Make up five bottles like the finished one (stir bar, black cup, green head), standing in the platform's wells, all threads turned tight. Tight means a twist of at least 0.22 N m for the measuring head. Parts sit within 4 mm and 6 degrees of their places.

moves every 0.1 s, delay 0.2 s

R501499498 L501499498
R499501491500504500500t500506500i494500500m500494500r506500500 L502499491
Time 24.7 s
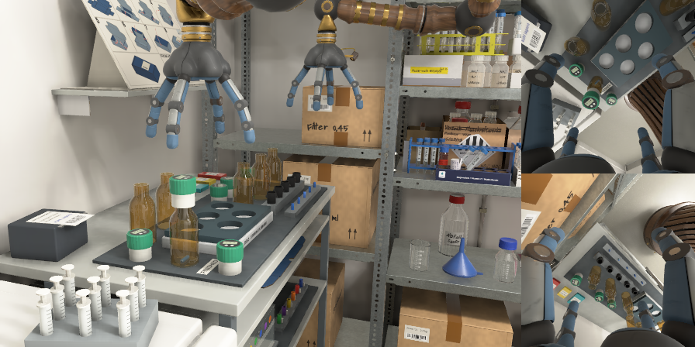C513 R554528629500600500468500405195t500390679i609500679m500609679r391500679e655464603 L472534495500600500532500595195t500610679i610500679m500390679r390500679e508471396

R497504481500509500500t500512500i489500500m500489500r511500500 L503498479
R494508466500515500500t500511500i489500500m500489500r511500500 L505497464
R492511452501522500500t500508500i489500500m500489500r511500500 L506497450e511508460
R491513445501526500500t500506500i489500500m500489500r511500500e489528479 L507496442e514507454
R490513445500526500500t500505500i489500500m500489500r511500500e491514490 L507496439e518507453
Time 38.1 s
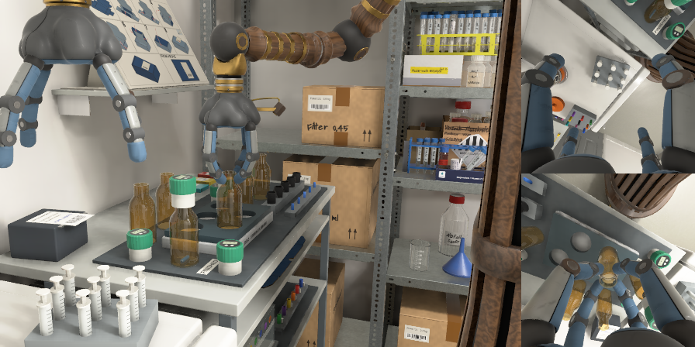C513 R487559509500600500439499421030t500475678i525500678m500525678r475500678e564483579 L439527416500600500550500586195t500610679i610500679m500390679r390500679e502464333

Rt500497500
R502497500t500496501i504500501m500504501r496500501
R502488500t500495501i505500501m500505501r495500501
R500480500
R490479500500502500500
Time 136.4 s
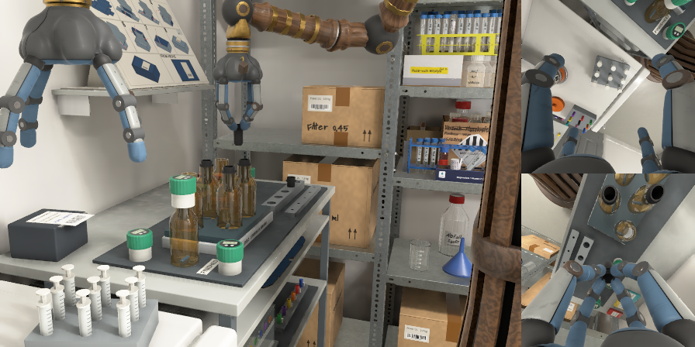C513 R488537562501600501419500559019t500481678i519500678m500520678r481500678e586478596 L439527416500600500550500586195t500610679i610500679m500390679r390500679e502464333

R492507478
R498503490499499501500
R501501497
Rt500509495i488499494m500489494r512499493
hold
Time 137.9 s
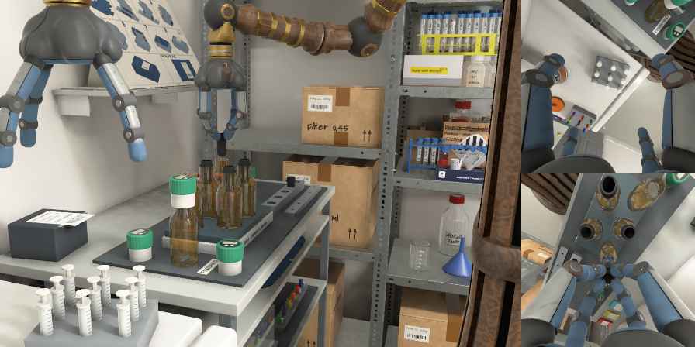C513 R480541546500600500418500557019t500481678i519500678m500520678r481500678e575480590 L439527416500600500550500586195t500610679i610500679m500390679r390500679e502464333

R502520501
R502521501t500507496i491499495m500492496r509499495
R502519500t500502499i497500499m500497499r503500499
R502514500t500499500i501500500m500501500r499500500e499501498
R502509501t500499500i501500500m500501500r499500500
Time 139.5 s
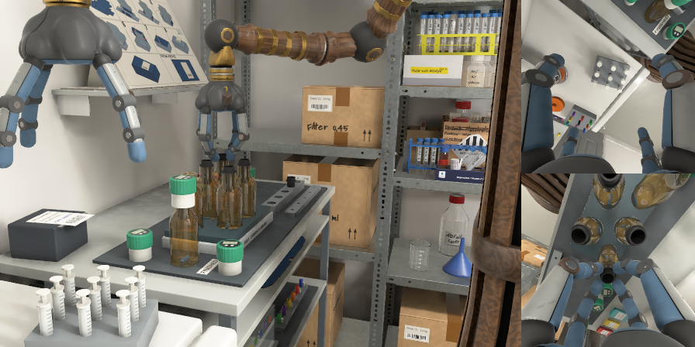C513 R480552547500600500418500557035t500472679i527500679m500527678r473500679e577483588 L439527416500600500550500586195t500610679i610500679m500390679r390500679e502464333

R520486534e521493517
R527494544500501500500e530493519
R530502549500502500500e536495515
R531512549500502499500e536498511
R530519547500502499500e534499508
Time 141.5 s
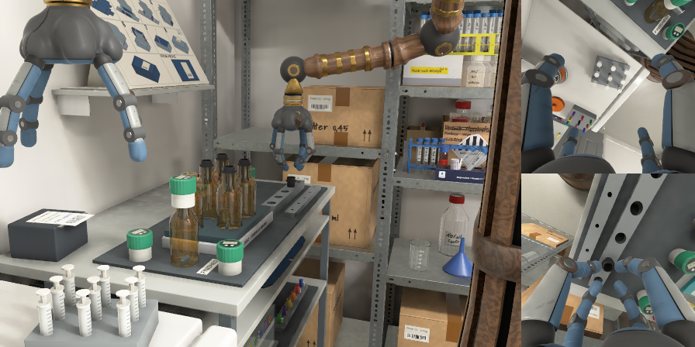C513 R529573614500600500422500563039t500470679i530500679m500530679r470500679e629479597 L439527416500600500550500586195t500610679i610500679m500390679r390500679e502464333

hold
hold
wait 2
R501510499
R501520499t500503500i497500500m500497500r503500500
R501522499t500509500i491500500m500491500r509500500
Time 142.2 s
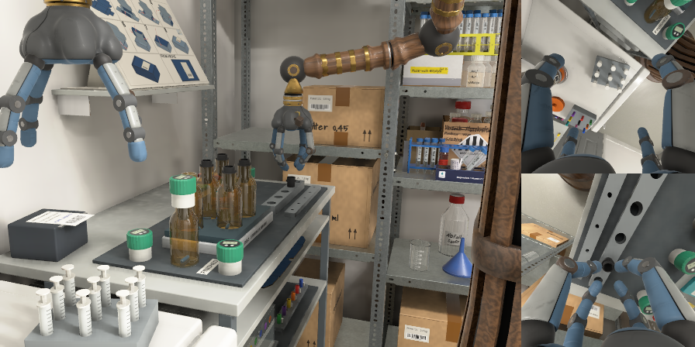C513 R529574614500600501422500563039t500470679i530500679m500530679r470500679e629479597 L439527416500600500550500586195t500610679i610500679m500390679r390500679e502464333

R501519500t500513500i488500500m500488500r513500500
R501512499t500511500i488500500m500488500r512500500
Rt500504498i494500497m500494497r507500497
Rt500505496i493500495m500492495r508501495
hold
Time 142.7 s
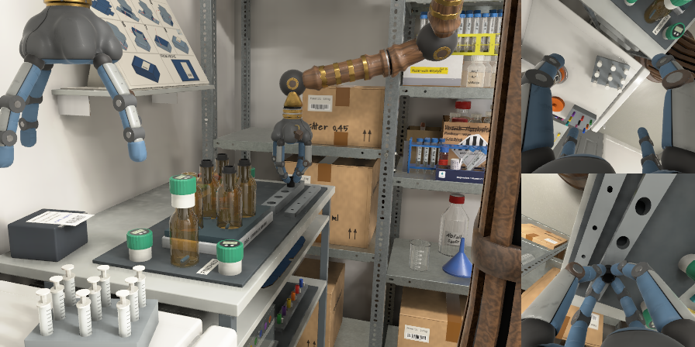C513 R529583613500600500422500563020t500481680i520500680m500521681r480499681e627482595 L439527416500600500550500586195t500610679i610500679m500390679r390500679e502464333

hold
Rr507500496
R501498500
R501488500
R500476499e503492508
R497468494e502490509
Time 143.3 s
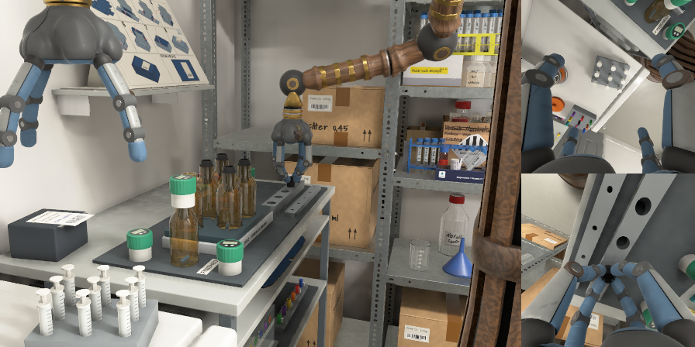C513 R529583613500600500422500563020t500481679i520500678m501521679r480500679e627482595 L439527416500600500550500586195t500610679i610500679m500390679r390500679e502464333

R493463486e498492508
R487457479e493493508
R482454473e488494508
R480454467499499500500e483495508
R480456464e479496507
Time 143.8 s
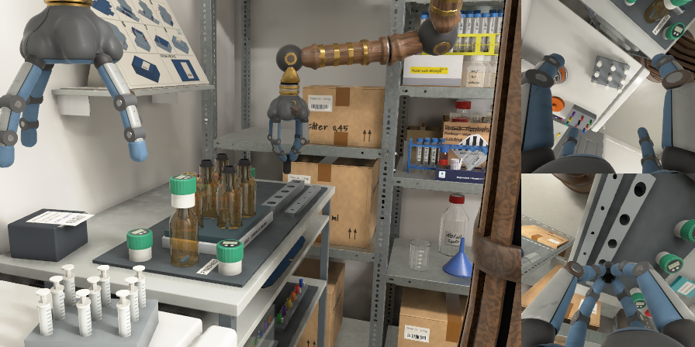C513 R524563607500600501422499563020t500481679i520500678m500521679r480500679e628478599 L440527416500600500550500586195t500610679i610500679m500390679r390500679e502464333

R479461460500499500500
R478466457500498499500
R477472453m499492496
R476477449499498500500e462504497
R477484446e461505494
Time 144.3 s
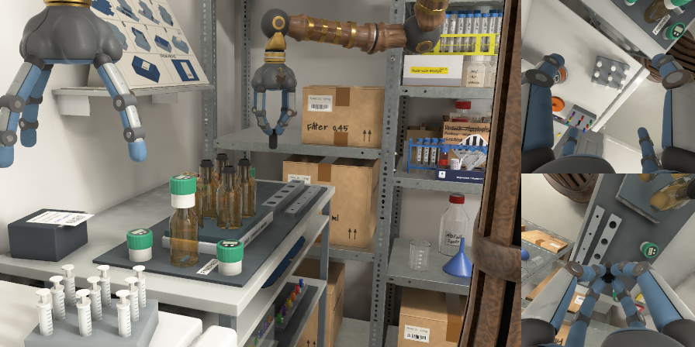C513 R512541586500600501421500561020t500481679i520500678m500521679r480500679e617477601 L439527416500600500550500586195t500610679i610500679m500390679r390500679e502464333

R477489445500498500500e459503494
R477492445500498500500e454493500
R477494446500498500500e453493498
R476496447499498501500e454500488
R474498447499497501500e455505480
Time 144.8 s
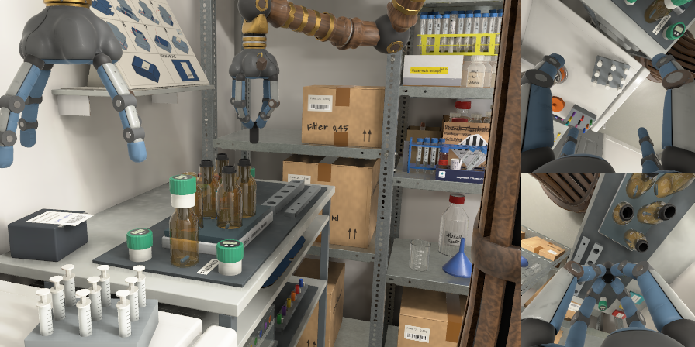C513 R497534553501600501419500558020t500481679i520500678m500521679r480500679e590477599 L439527416500600500550500586195t500610679i610500679m500390679r390500679e502464333

R473501448499497501500e453503477
R471504449499497501500
R469506452500497501500
R468507453500497501500e454497471
R467509456499497501500e456494471
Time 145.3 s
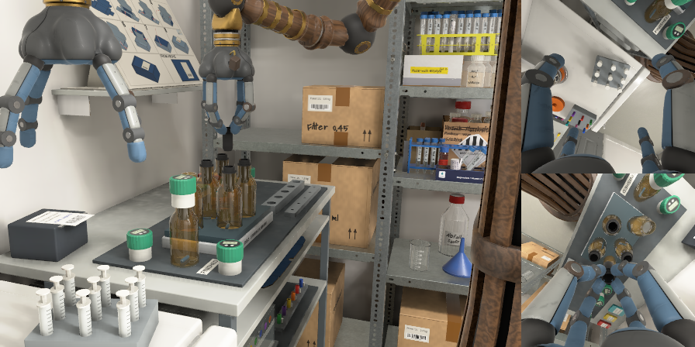C513 R481535525501600501416500554020t500481679i520500678m500521679r480500679e564478585 L439527416500600500550500586195t500610679i610500679m500390679r390500679e502464333

R468511461499496501500e461494472
R476509471e471495477
R484505481500498502500
R493502492
R499500499
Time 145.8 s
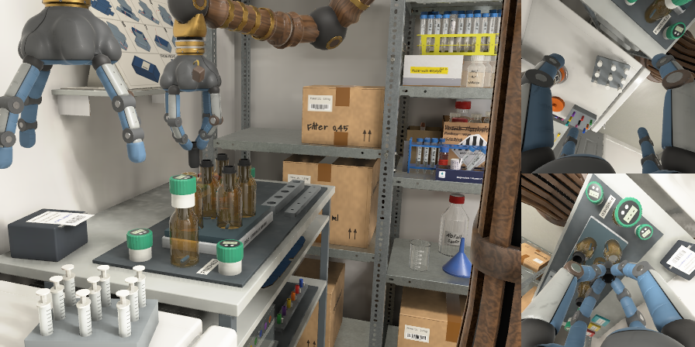C513 R466540505501600501413501549020t500481679i520500678m500521679r480500679e546475572 L439527416500600500550500586195t500610679i610500679m500390679r390500679e502464333

R501499501499500501500
hold
hold
R501507500
R501515500
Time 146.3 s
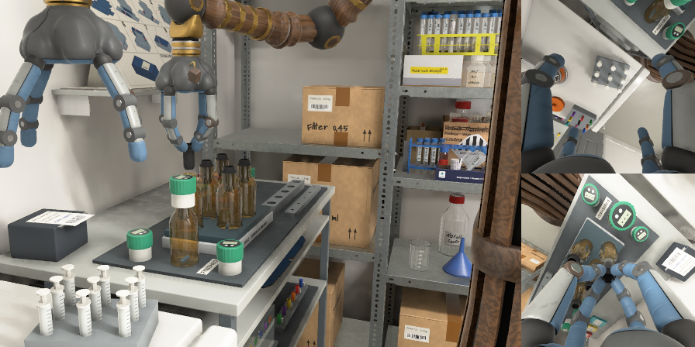C513 R465541505500600500413500549020t500481679i520500678m500521679r480500679e545475571 L439527416500600500550500586195t500610679i610500679m500390679r390500679e502464333

R501521501i494500497m499491495r507499496
R501521501t500504498i496500498m499493496r506499497
R502518501t500501499i499500499m500498499r502500499
R502514500t500499500i501500500m500501500r500501500e500502498
R502510500t500499500i501500500m500502500r499501500
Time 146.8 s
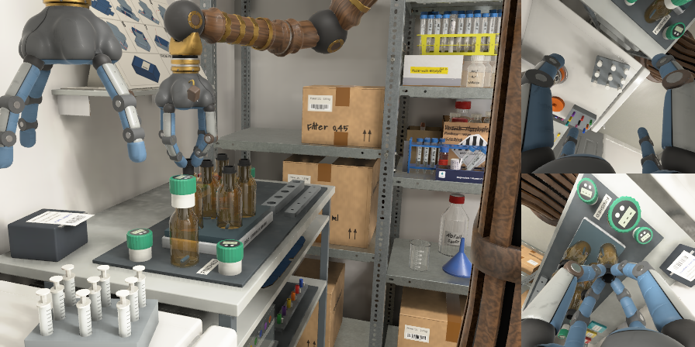C513 R465551505501600500413500549021t500480679i521500678m500521679r480499679e547479569 L439527416500600500550500586195t500610679i610500679m500390679r390500679e502464333

R501505501t500498500i502500500m500502500r498500500
Rt500498500i503500500m500503500r497500500
Rt500494500i506500500m500506500r494500500
R502500500t500494500i506500500r494500500
Rt500496500i503500500m500503500r496500500
